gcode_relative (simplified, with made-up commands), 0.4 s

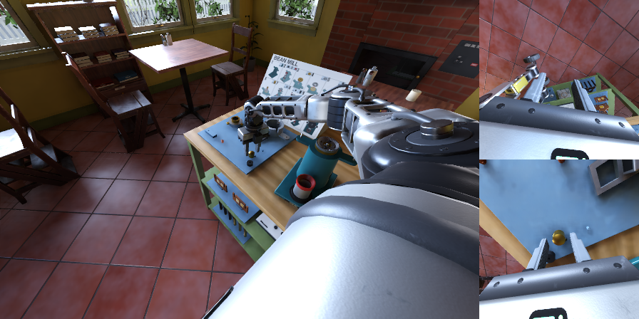R 462 -450 822, 0 0 -100, -27 -96 0, 43. L 360 240 1003, 0 0 -100, 87 -50 -1, 52. Base. Head -42 47. Camera 99 -53 1341, 51 -46 -73, -67 -74 0

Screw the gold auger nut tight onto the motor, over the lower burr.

T1 G91 G1 X0.0 Y0.0 Z-7.2 A0.0 B0.0 C0.0 S14.4
